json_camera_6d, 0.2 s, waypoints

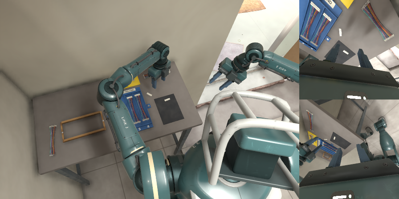R 301 -70 984, -46 52 72, 82 56 12, 46. L 46 -86 1089, 1 58 82, 68 -60 42, 56. Base. Camera 1812, 1 -46 -89
{"right": {"position": [0.301, -0.070, 0.984], "rotation": [0.337, -0.648, 0.683, 0.822, 0.556, 0.122], "gripper": 0.046}, "left": {"position": [0.046, -0.086, 1.089], "rotation": [-0.736, -0.551, 0.395, 0.677, -0.604, 0.420], "gripper": 0.056}, "base": [0.000, 0.000, 0.000]}

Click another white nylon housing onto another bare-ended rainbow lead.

{"right": {"position": [0.320, -0.058, 0.981], "rotation": [0.378, -0.701, 0.605, 0.871, 0.491, 0.026], "gripper": 0.045}, "left": {"position": [0.038, -0.093, 1.095], "rotation": [-0.922, -0.322, 0.216, 0.388, -0.774, 0.500], "gripper": 0.074}, "base": [0.000, 0.000, 0.000]}
